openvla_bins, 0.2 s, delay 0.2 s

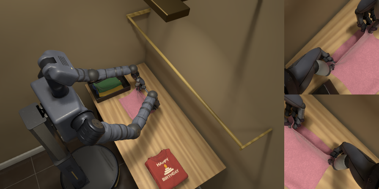R 56 97 1647, -40 65 65, 68 -26 68, 0, tips 16 44 123, 21 56 126, 4 56 125, -12 50 122, -28 53 109. L -38 -39 1740, -34 72 60, -88 -2 -47, 0, tips 15 -46 121, 21 -57 125, 4 -56 124, -13 -53 121, -28 -55 109. Base. Camera 2248, 4 -59 -81

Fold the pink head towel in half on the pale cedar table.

130 130 133 127 127 131 0 128 128 128 128 128 128 128 128 128 128 128 128 128 128 128 128 131 133 129 125 128 0 128 128 128 128 128 128 128 128 128 128 128 128 128 128 128 128 128 128
